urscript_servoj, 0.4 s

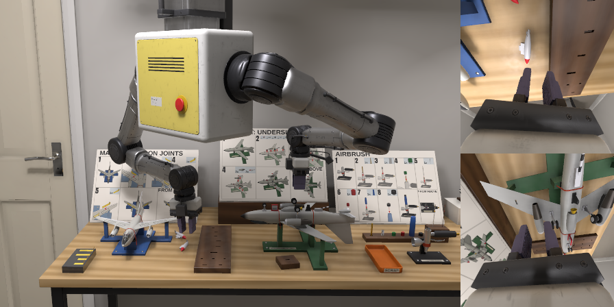R joints 64 23 -93 101 -116 83 -55, 439 -39 204, 0 0 -100, -70 -71 0, 25. L joints 5 46 -87 132 6 -83 -62, 90 148 83, 3 -6 -100, 50 -86 6, 24. Torso joints 692. Base. Camera -791 -967 643, 68 70 -21, 72 -69 0
servoj([1.1172, 0.4006, -1.6164, 1.7693, -2.0249, 1.4419, -0.9579]) # right
rq_move(186) # right
servoj([0.0917, 0.7999, -1.5215, 2.3021, 0.1039, -1.4456, -1.0892]) # left
rq_move(190) # left
set_torso([0.692])
set_base([0.000, 0.000, 0.0000])

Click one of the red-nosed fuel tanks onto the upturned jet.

servoj([1.1169, 0.4007, -1.6169, 1.7701, -2.0259, 1.4419, -0.9570]) # right
servoj([0.0462, 0.7896, -1.5253, 2.2646, 0.0792, -1.4772, -1.0293]) # left
set_base([0.000, 0.000, -0.0001])
